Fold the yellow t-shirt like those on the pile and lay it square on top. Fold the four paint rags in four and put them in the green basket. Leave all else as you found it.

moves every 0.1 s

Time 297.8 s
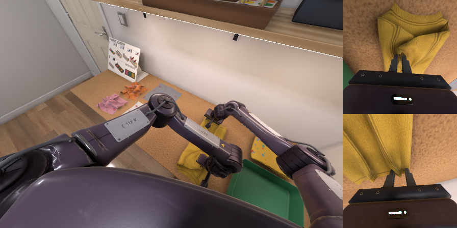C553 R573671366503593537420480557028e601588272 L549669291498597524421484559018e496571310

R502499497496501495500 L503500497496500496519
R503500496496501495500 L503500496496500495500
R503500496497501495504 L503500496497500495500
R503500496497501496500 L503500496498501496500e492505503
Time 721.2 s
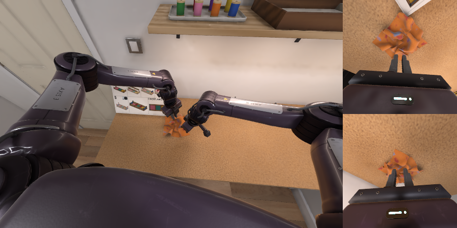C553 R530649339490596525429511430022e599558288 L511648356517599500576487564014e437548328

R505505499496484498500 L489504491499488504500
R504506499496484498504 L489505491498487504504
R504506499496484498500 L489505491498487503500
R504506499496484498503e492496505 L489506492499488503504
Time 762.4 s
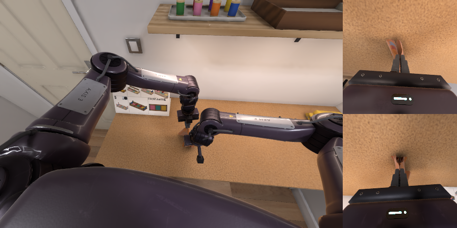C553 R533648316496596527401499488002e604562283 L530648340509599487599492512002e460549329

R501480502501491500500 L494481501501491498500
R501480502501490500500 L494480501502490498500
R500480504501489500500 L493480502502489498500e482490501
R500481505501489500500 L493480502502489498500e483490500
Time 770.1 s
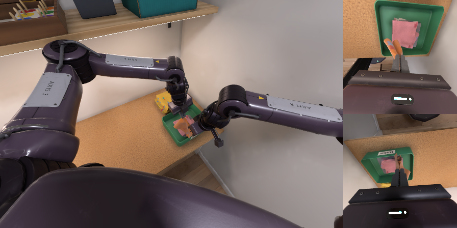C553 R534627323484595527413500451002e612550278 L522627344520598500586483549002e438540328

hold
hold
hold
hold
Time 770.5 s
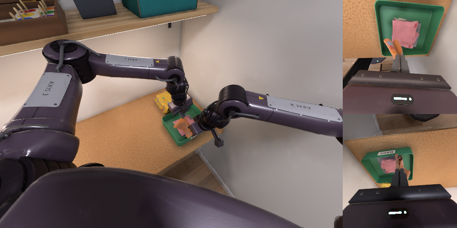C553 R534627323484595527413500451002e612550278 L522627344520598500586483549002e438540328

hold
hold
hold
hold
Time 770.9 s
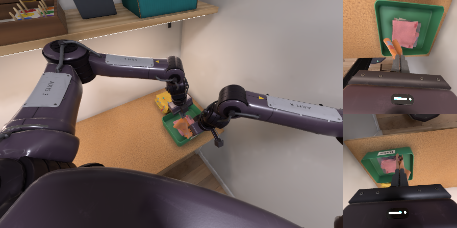C553 R534627323484595527413500451002e612550278 L522627344520598500586483549002e438540328

hold
hold
hold
hold
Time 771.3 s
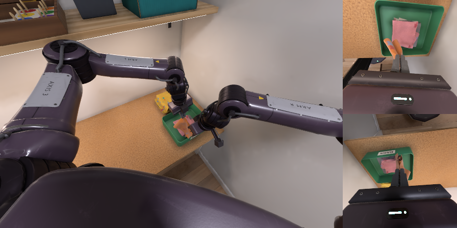C553 R534627323484595527413500451002e612550278 L522627344520598500586483549002e438540328

hold
hold
hold
hold
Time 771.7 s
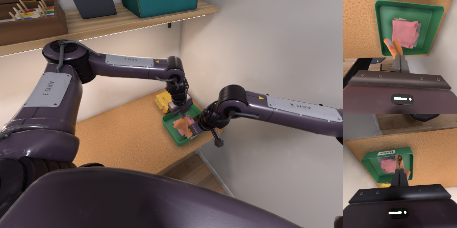C553 R534627323484595527413500451002e612550278 L522627344520598500586483549002e438540328

hold
R498499500 L498499500
R496499502 L496499502
R492500505 L492500505
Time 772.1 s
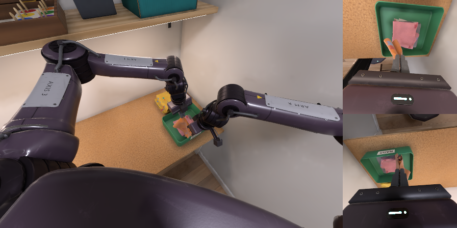C553 R533627324484595527413500451002e612550279 L521627345520598500586483549002e437540328

R488500508 L488500508
R485500511 L484500511
R483500513 L483500513
R484500513 L484501513
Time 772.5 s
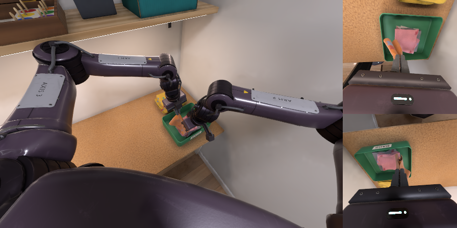C553 R526628329485595526413500451002e606551284 L514628350520598500586482549002e433540327

R487501511 L487502511
R489505510 L489505510
R490508509 L490508509500500501500
R492511508 L491511508
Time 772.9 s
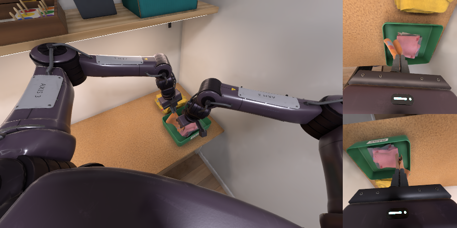C553 R521631334485595527413500451002e600552288 L510631355520598499586483549002e431541326

R494513507 L493512506500500501500
R496513504 L495512504
R498511501 L498512502
R501510500 L502511500500500501500
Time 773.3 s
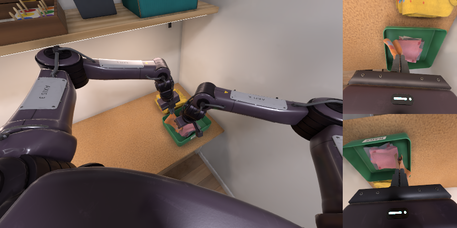C553 R520636336485595527413500451002e597555289 L508637357519598499586484549002e431544326

R504510501500500499500e498501501 L505510500499500501500
R507510502 L507509502
R507508503499500500500 L507508503
R507506502 L506506502
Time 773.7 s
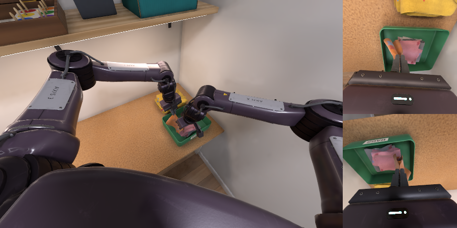C553 R522641338485596526413500450002e597556289 L510641358518598498586485549002e435546328

R506504502 L505504502500500501500
R504503501 L504502501
R502502500 L502501499
hold
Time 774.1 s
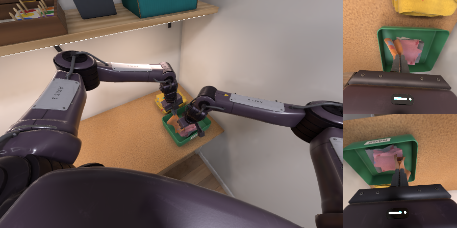C553 R524642338485596526413500450002e598557288 L512642359517599498586486549002e438547328

L500500499
hold
hold
hold
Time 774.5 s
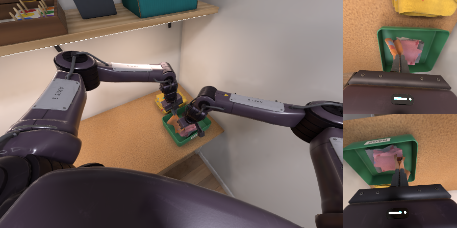C553 R524642338485596526413500450002e598557288 L512642359517598498586486549002e438547328

hold
R501499498
L501498499
hold
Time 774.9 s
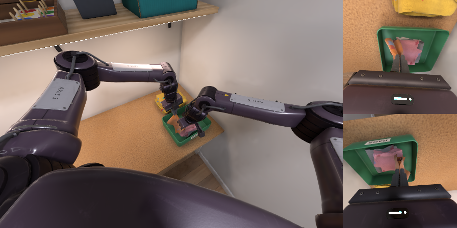C553 R524642338485596526413500450002e598557288 L512642359517598498586486549002e438547328

R501499499
hold
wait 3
R501500499 L501500499
R503501500 L502501500
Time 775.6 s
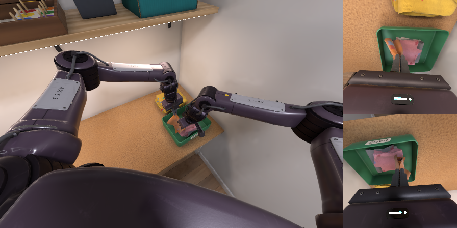C553 R524642338485596526413500450002e598557288 L512642360517598498586486549002e439547328

R505503501500500499500 L505502501
R507504503 L507504502
R509505504 L509506504
R511507505501500500500 L511507505501500501500
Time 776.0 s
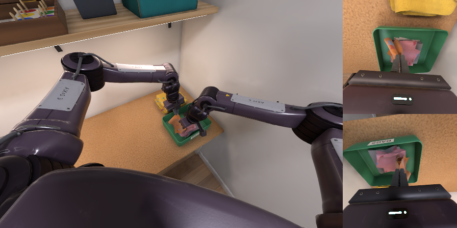C553 R527644340486596525413501450002e599558288 L515644361517598498586486549002e442548329

R513508506501500499500 L513508506
R514509507 L514509506
R514510507501500499500 L513510506500500501500
R514511507501500499500 L513510507
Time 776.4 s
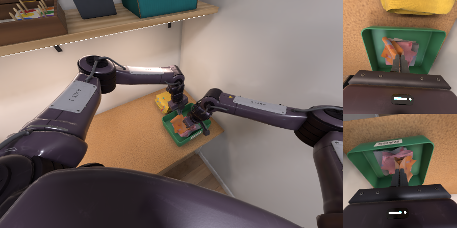C553 R533649343487596526413502450002e601559286 L521649364516599498586487549002e451551329

R514511507 L513510507
R513511506 L513511506501500500500
R513512506501501499500 L513512506
R513513507 L513513506
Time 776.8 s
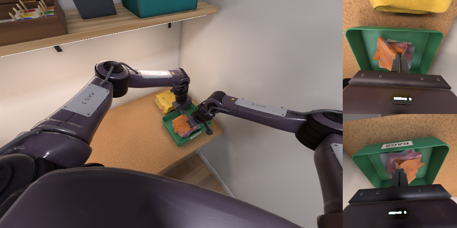C553 R539654347488596527413503450002e602561285 L527654368515599499586488550002e460555328

R513513507 L512513506
R511512506 L511512506
R509511504e498502501 L509511505
R507510503 L507509503
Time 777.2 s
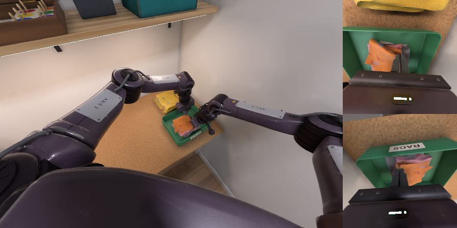C553 R543660349489596527413504451002e602563284 L531660371515599499586488550002e470560326

R505507503 L505507502
R504506502500500500500 L504506501
R503505501 L502505500
R502503500 L501503499
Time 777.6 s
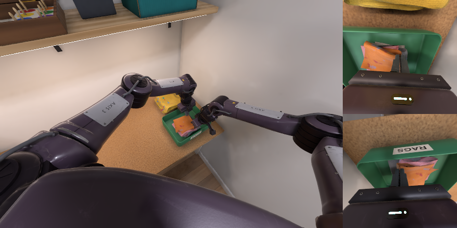C553 R546663351488596527413504450002e602564284 L534663372515599499586488549002e476563324

R501502499 L500501499
hold
hold
hold
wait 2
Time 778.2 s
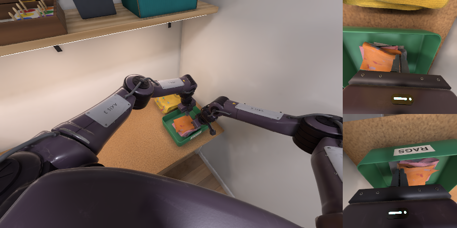C553 R547664351488596527413504451002e602565284 L535664373515599499586487550002e477563323

R499499500 L497499497
hold
L497499498
R499499499
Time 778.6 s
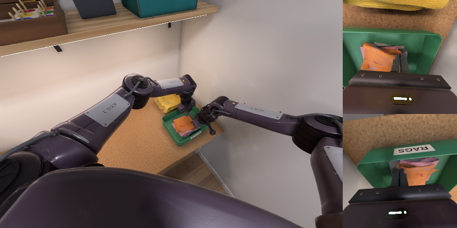C553 R546664351488596527413504450002e602565284 L534664373515599499586487550002e476563323

hold
R499499499500500500510 L499499498500500500510
R500499499500500500506 L499499498500500500505
hold
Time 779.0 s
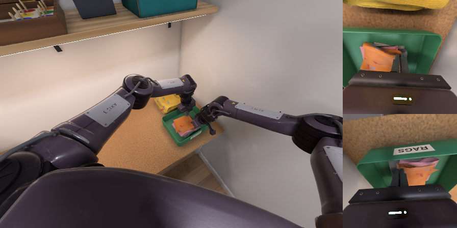C553 R546664351488596527413503450002e602565284 L534664373515599499586487550002e476563323

hold
hold
hold
R499499499500500500515 L498498498500500500515
R500499499
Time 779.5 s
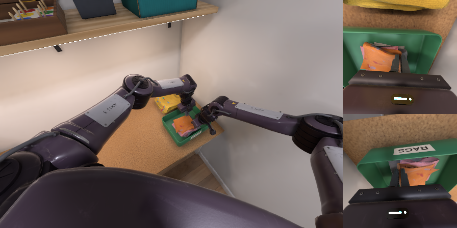C553 R546664351488596527413503450005e602565284 L534664373515599499586488550005e476563323

L499498498
hold
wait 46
R499499499500500500506 L498499498500500500506
hold
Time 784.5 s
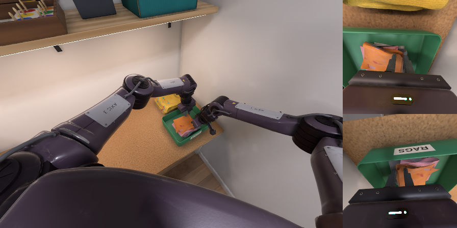C553 R546664351488596527413503450020e602565284 L534664373515599499586488550020e476563323

L499499497
R500499499
hold
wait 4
R500498499 L499498498
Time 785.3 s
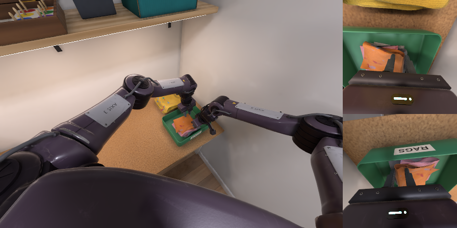C553 R547664351488596527413503450026e602565284 L535664373515599499586488550026e477563323

R501497500 L499497499
R501496500 L500495499
R501494500 L500493499
R501491500 L500491498500500500503
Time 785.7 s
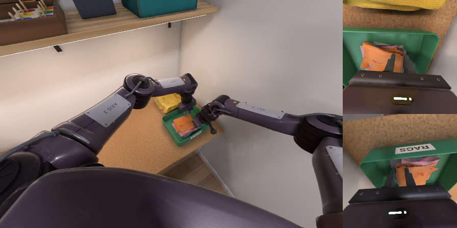C553 R547662352488596527413503450026e602564284 L535662373515599499586488550026e477562323

R500489500 L500489498
R500487499500500500504 L499487498500500500504
R500484499 L499484498
R499482499500500500506 L498482498500500499500
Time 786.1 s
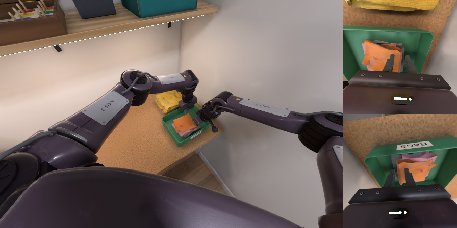C553 R548658352488596527413503450026e604561283 L536658373515599499586488549030e475559324

R499481498 L497480498
R498480499 L497480497499500499503
R498482498e498489501 L498482497e497488501
R499486498 L498485497500500499500
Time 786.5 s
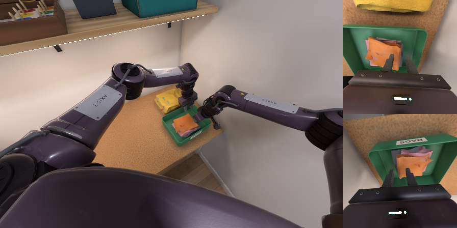C553 R547649352488596527413503450032e605557283 L535649373517599498586487550033e471553326

R499490499 L498490498
R499493499 L498494498
L498497498
hold
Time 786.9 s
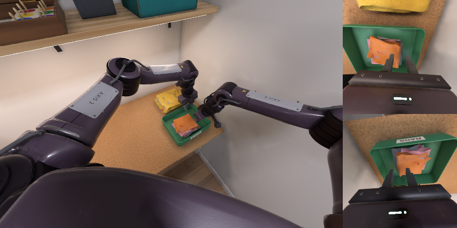C553 R547646352488596527413503450032e606556283 L535646373517599498586486550033e469551327

hold
hold
R499497498500500500504 L498497497500500500503
R498495497500500500511 L497495496500500500511
R497491495 L496492495
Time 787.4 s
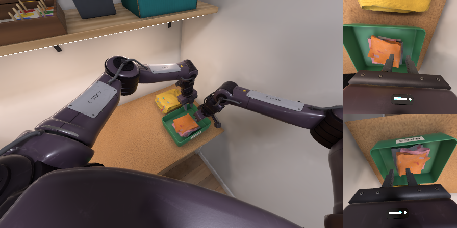C553 R547645351488596527413503450032e606555283 L534645372517599498586486550033e468551327

R495487493500500500524 L495489493500500500523
R494483491 L493485490
R493481488500500499519 L491483487500500500518
R492482485 L488484485
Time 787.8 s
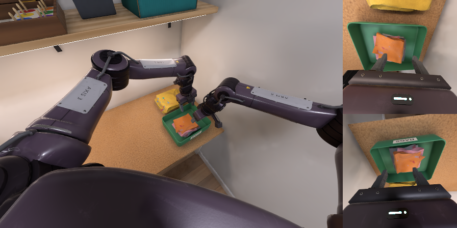C553 R545638348488596527413503450070e607552282 L532639369517599498586486550070e461547329

R491485483500500500508 L487486483500500499508
R492488482 L486489481
R492491481500500500507 L486491479500500500507
R492493479e503497498 L485494477
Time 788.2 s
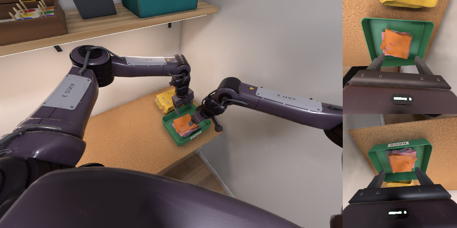C553 R541633340488596527413504450085e609551281 L526634361518598499586485550085e450544329

R492494478500500500507e502495499 L484494476499501500507
R493495477 L483494475e478499498
R493495475500500500507e503499498 L482495473500500500507e478497497
R493496474 L483495472e478496496
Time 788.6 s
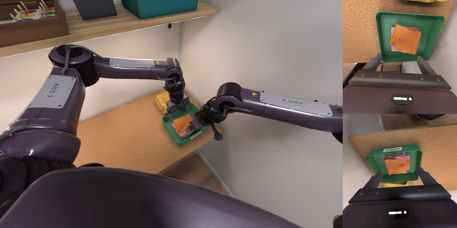C553 R538631329488595527413504451099e611549280 L518632349518598498586485549099e439542328

R493498473500499500506 L482498470499500501506
R494496475 L483497472
R495498477499500500503 L484499473500500500504
R495499481 L486499478
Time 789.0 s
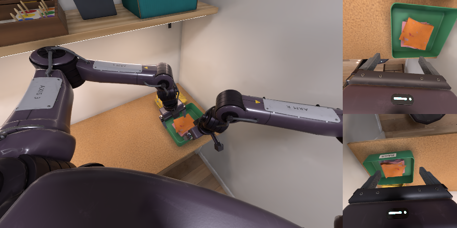C553 R535630319488596527413503450108e612549279 L510631337518598498586486549109e429543326

R496499484 L489499482
R498499489 L493499487
R499500493 L496499492
hold
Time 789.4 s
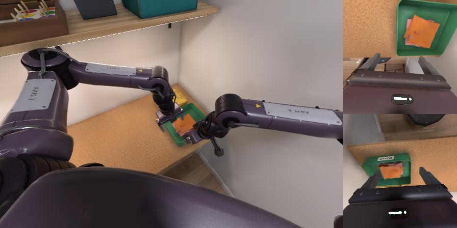C553 R534630315488596527413503450108e612550279 L507631333517598498586486549109e425543325

hold
R500499499
hold
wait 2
L501500499
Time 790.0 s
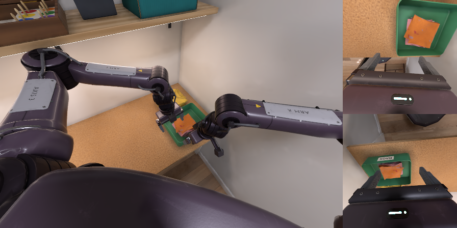C553 R534630315488596527413503450108e612550279 L507631333517598498586486549109e425543325

L502500499
hold
hold
hold
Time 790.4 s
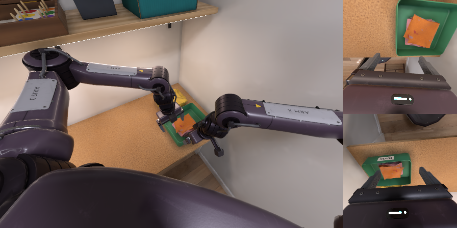C553 R534630315488596527413503450108e612550279 L508631333517598498586486549109e425543325

hold
hold
hold
hold
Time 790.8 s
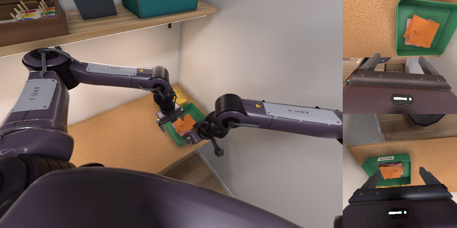C553 R534630315488596527413503450108e612550279 L508631333517598498586486549109e425543325

hold
hold
hold
hold
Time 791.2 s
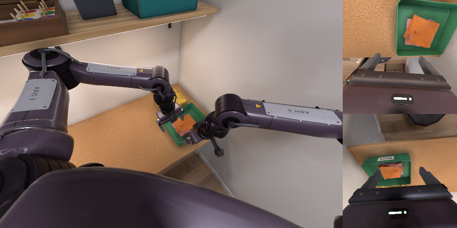C553 R534630315488596527413503450108e612550279 L508631333517598498586486549109e425543325

done
